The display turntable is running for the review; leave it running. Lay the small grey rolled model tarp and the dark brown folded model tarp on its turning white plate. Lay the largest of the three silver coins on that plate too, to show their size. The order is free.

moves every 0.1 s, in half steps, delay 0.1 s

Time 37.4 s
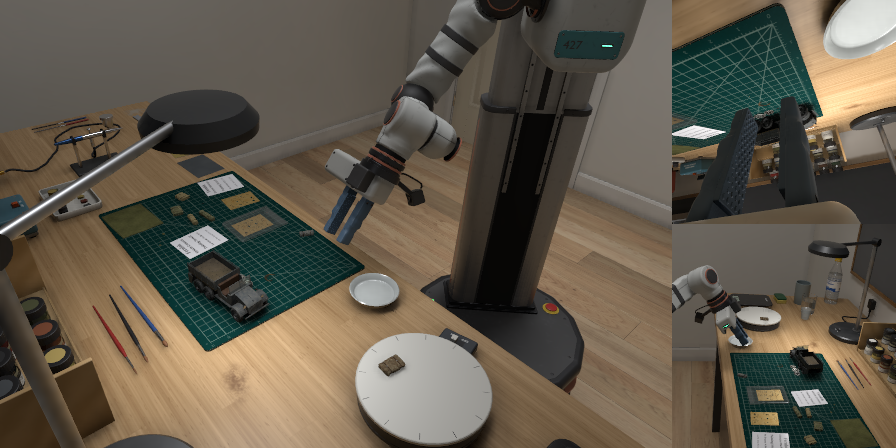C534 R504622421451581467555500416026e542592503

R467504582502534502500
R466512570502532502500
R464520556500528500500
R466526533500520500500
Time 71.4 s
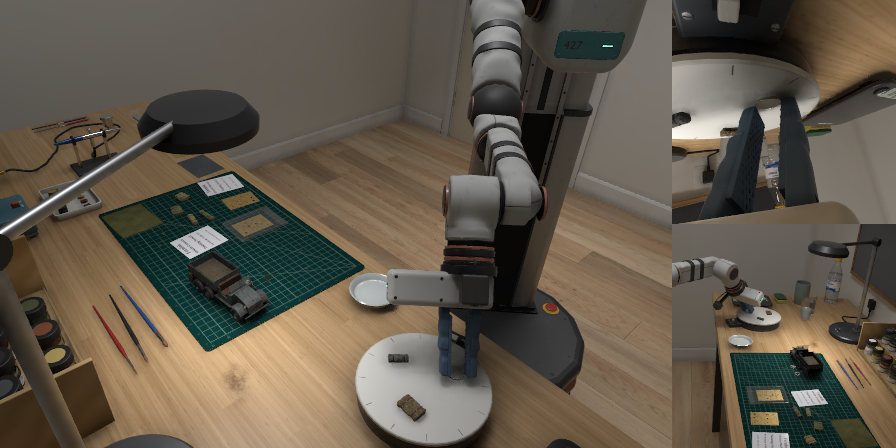C534 R544627354496579439600500494020e570577451

hold
R502494502
R503472504
R503448510500500500520
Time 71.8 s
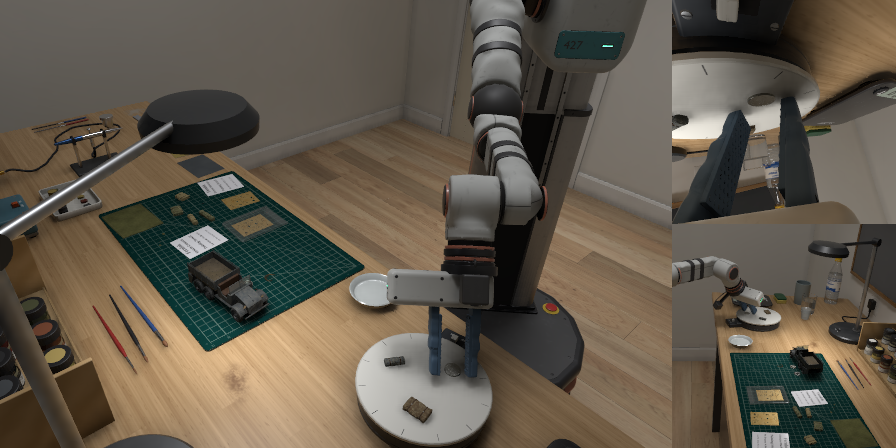C534 R544626354496579439600500494033e570578452

R505432523
R509428535500500500537
R512436539
R512448539500498500510
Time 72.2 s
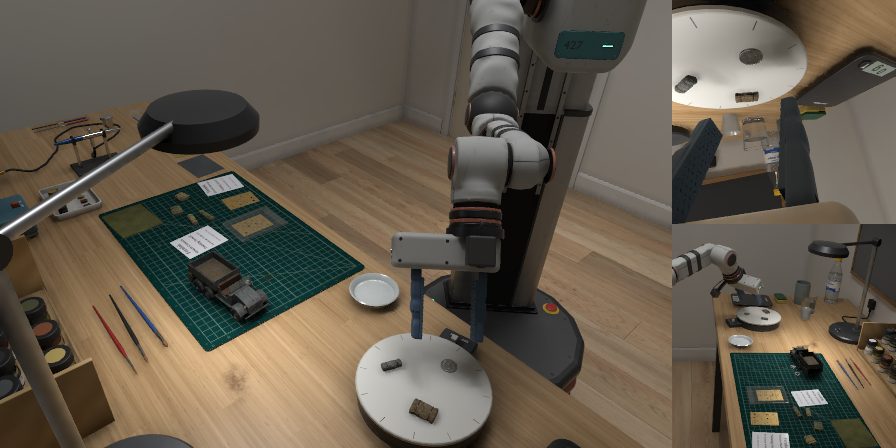C534 R545614359496579438600500493070e571582455

R509458533
R508468525
R506484515
R503494506
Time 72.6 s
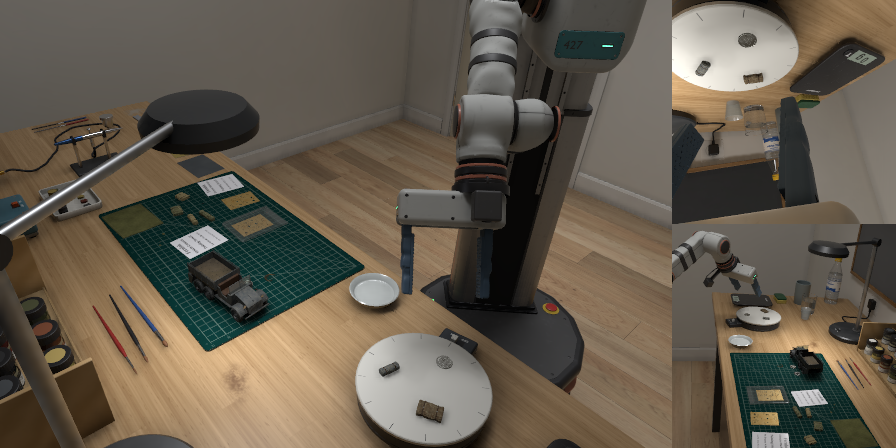C534 R547604366496578438600500494080e571586459

hold
hold
R502498502
hold
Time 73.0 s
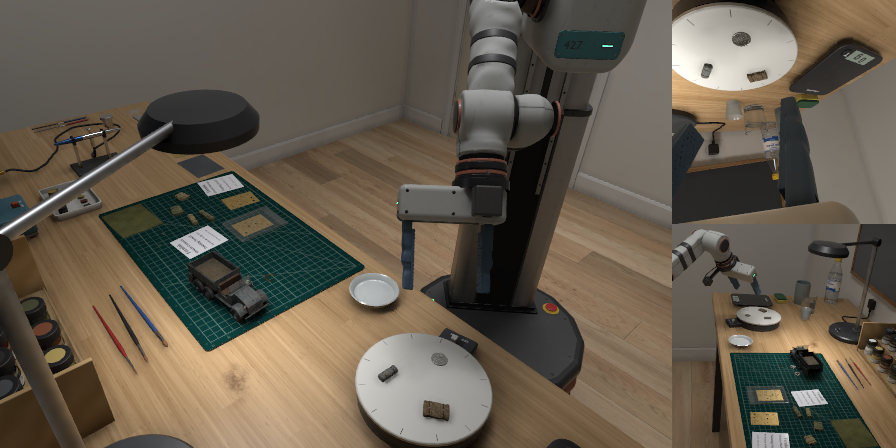C534 R547604366496579438600500494080e571586459

hold
hold
hold
hold
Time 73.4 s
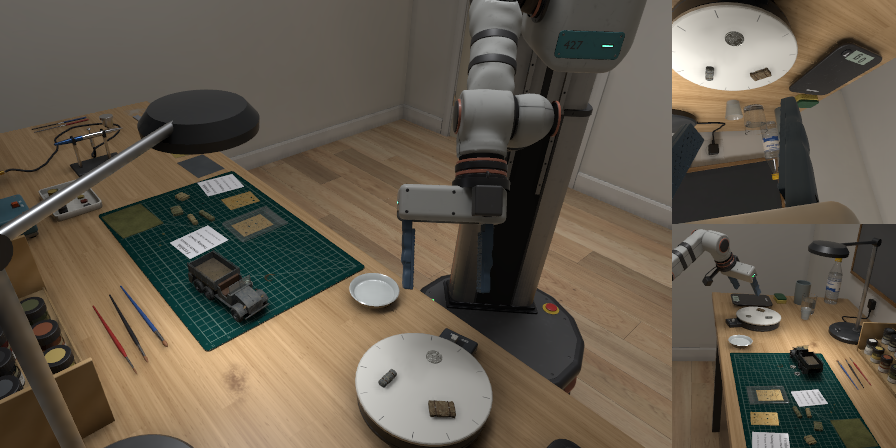C534 R547604366496579438600500494080e571586459

hold
hold
hold
hold
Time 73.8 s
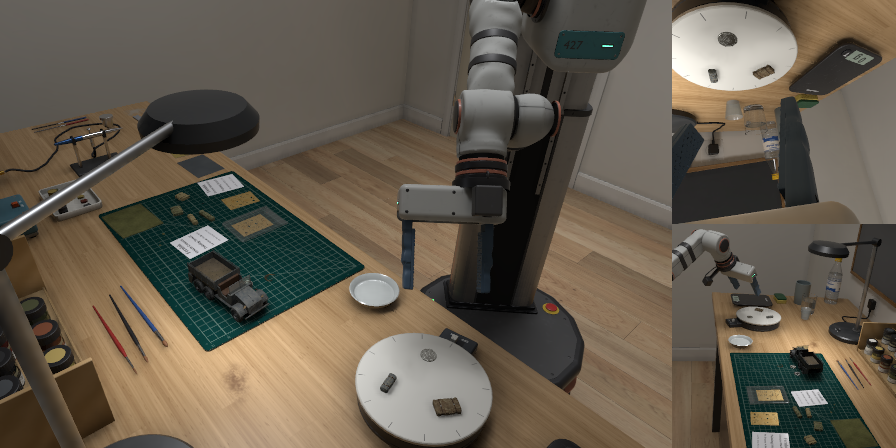C534 R547604366496579438600500494080e571586459

hold
hold
hold
hold
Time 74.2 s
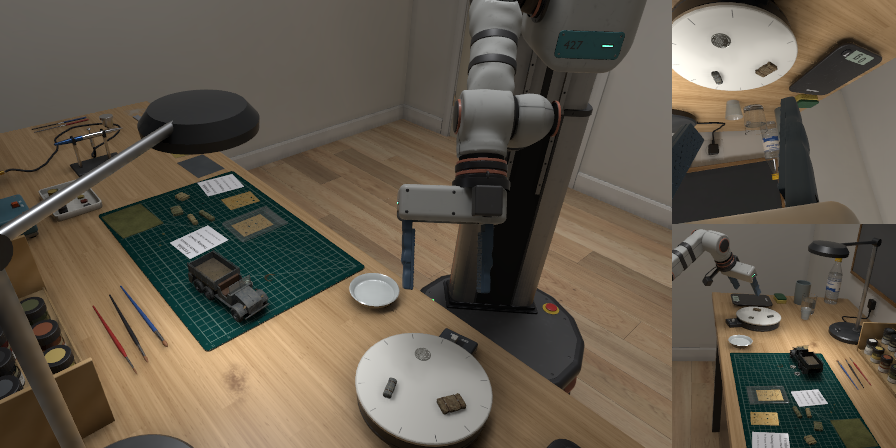C534 R547604366496579438600500494080e571586459

hold
hold
hold
hold
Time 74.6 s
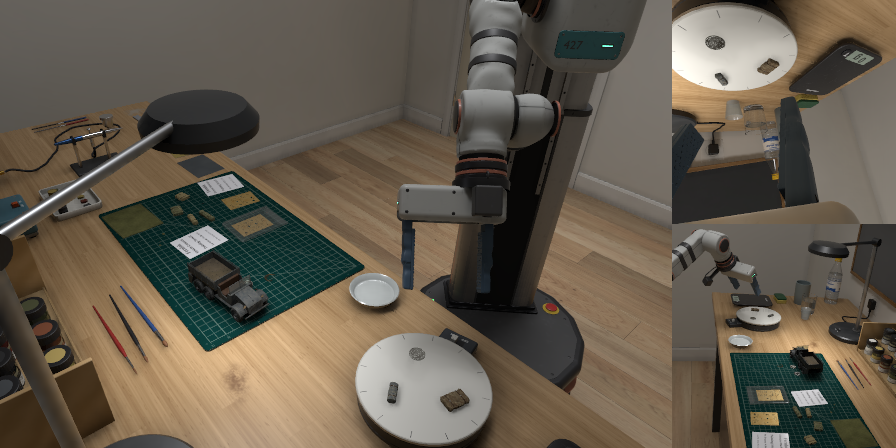C534 R547604366496579438600500494080e571586459

hold
hold
hold
hold
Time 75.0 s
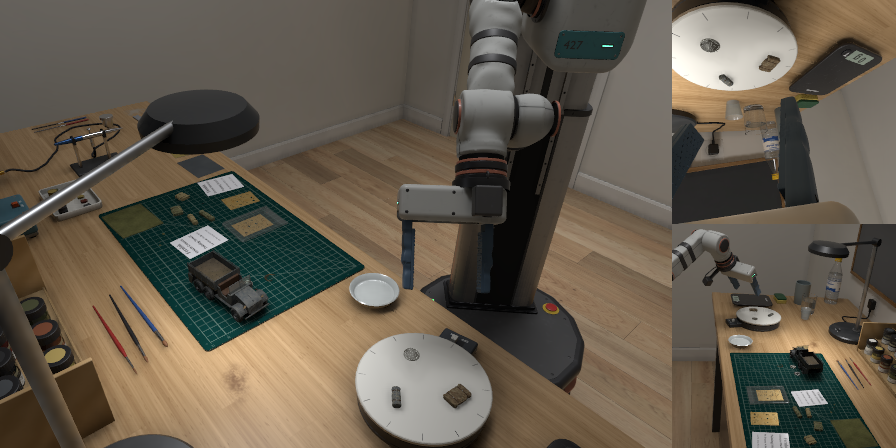C534 R547604366496579438600500494080e571586459

done
